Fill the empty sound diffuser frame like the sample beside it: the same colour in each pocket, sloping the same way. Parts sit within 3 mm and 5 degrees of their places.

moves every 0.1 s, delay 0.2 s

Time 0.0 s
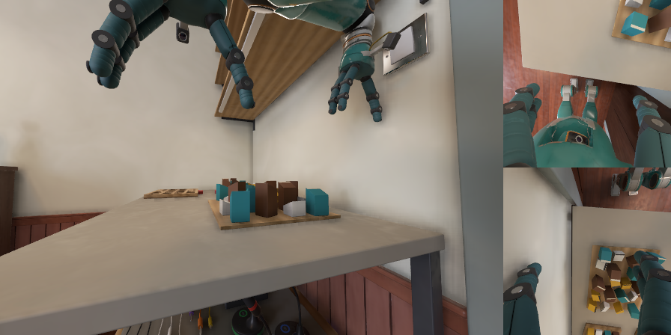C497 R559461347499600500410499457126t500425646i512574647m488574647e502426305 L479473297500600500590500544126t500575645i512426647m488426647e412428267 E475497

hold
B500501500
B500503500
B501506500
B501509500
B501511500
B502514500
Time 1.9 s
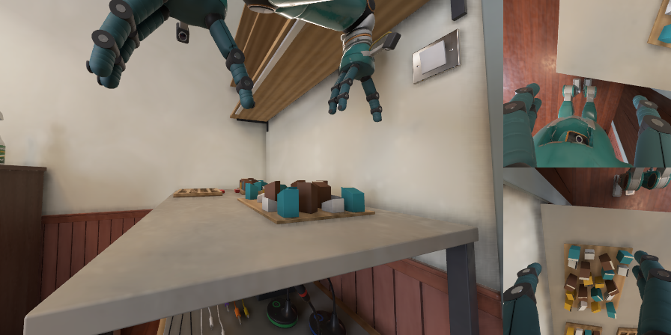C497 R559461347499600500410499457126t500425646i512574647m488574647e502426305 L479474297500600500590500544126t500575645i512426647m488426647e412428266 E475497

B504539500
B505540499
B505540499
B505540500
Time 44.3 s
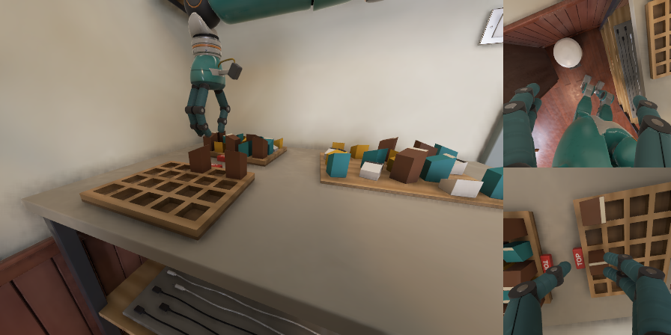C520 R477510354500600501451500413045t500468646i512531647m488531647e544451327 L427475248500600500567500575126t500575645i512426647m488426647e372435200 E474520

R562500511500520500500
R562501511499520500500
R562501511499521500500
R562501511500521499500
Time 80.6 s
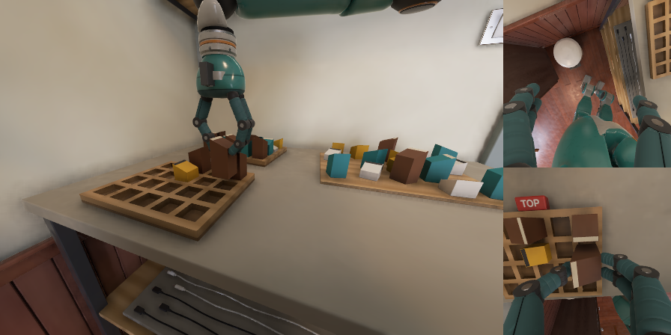C520 R484516331500600500593500463033t500475645i512525647m488525646e559454328 L427475248500600500567500575126t500575645i512426647m488426647e372434200 E474520

R501504500
R501508500
R501510500
R500509500
R500508500
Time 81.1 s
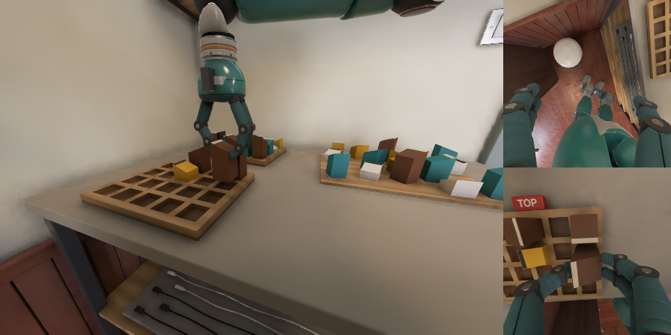C520 R484519331500600500593500463033t500475645i512525647m488525646e559455328 L427475248500600500566500575126t500575645i512426647m488426647e372434200 E474520

R500507500
R500506500
R500506500
R500507500
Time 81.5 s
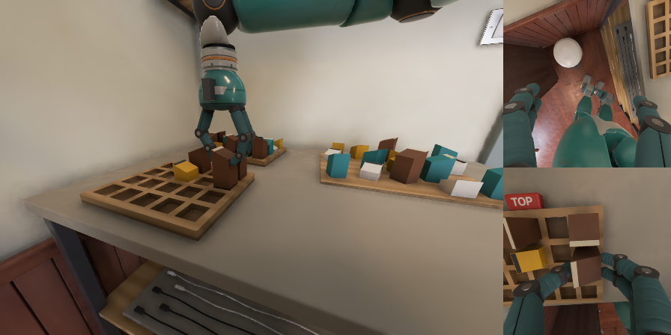C520 R484522331500600500593500463033t500475645i512525647m488525646e559456328 L427475248500600500566500575126t500575645i512426647m488426647e372434200 E474520

R500507500
R500505500
hold
hold
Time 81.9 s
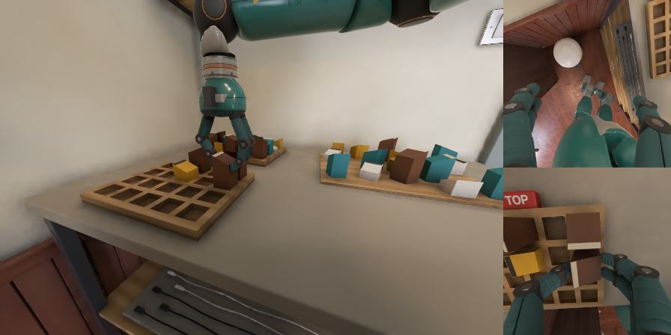C520 R484525331500600500593500463033t500475645i512525647m488525646e559458328 L427475248500600500567500575126t500575645i512426647m488426647e372434200 E474520

hold
Rt500505499i500495499m500496499
Rt500501500i500499500m500499500
Rt500498500i500502500m500502500
Rt500498500i500503500m500503500
Rt500497500i500504500m500504500
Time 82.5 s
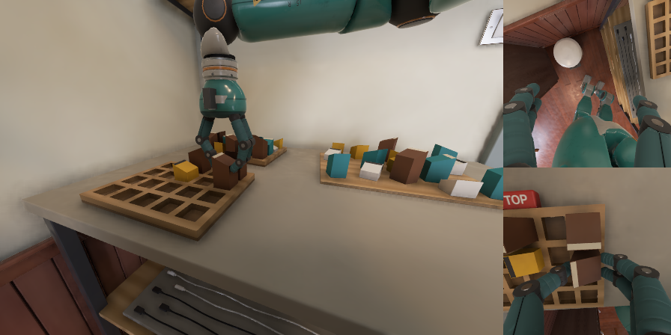C520 R484525331500600500593500463034t500474646i512525647m488525647e559458328 L427475248500600500567500575126t500575645i512426647m488426647e372434200 E474520

Rt500495500i500505500m500504500
Rt500496500
hold
hold
